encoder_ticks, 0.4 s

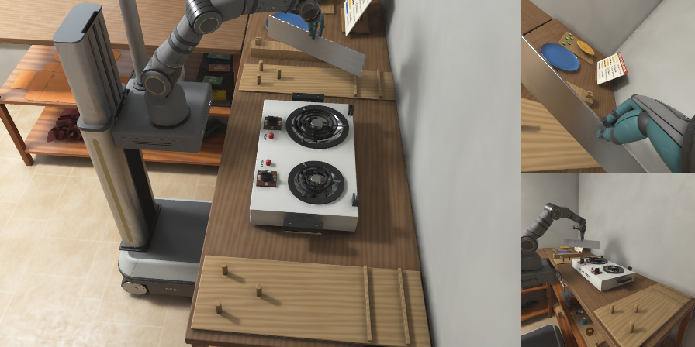R joints 7 29 39 78 4 46 -37, 528 262 234, 1 3 -100, 53 85 3, 0, tips 13 35 105, 18 46 107, 3 46 105. Torso joints 551. Base. Camera 483 -1195 1140, -6 67 -74, 100 9 0
2123,2382,2491,2935,2098,2569,1631,0,13,35,105,18,46,107,3,46,105,551,0,0,2048

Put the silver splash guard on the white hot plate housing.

2216,2342,2466,2980,2137,2546,1631,0,15,52,97,17,36,103,4,41,102,551,0,0,2048
